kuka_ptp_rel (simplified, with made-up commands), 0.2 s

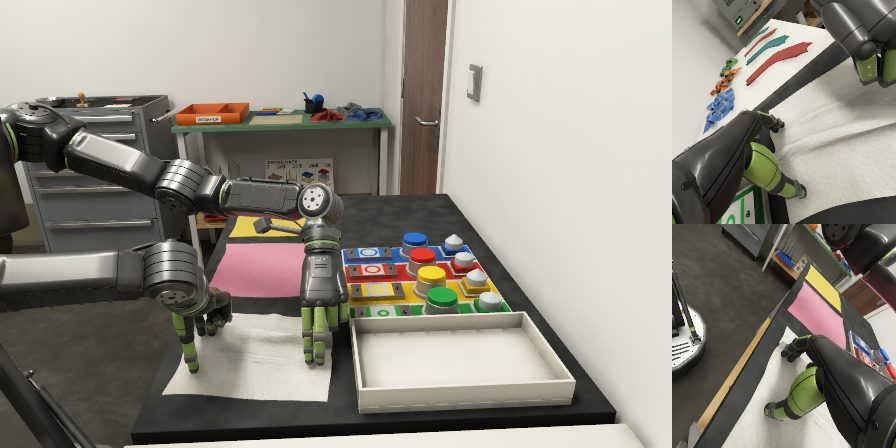R joints 75 -11 -78 33 -73 78 98, 504 130 15, 0 1 -100, -48 87 1, 75, tips 15 2 124, 24 92 125, 6 92 125, -10 40 66, -22 39 60. L joints 66 20 -29 31 71 -76 -68, 661 235 16, 2 -5 -100, -48 87 -5, 96, tips 15 6 124, 23 -106 124, 6 -106 126, -10 -41 66, -22 -39 59. Torso joints 395. Base. Camera 1007 -332 494, -43 81 -38, 89 46 -2

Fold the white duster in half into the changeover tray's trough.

R: PTP_REL {A1 0.00, A2 0.03, A3 -0.01, A4 0.07, A5 -0.01, A6 -0.02, A7 0.04}
R: GRIP(73.1)
L: PTP_REL {A1 -0.33, A2 0.76, A3 0.26, A4 0.70, A5 0.16, A6 -0.51, A7 -0.12}
L: SET_thumb({thumb_x 0.5, thumb_y 3.0, thumb_z -1.2})
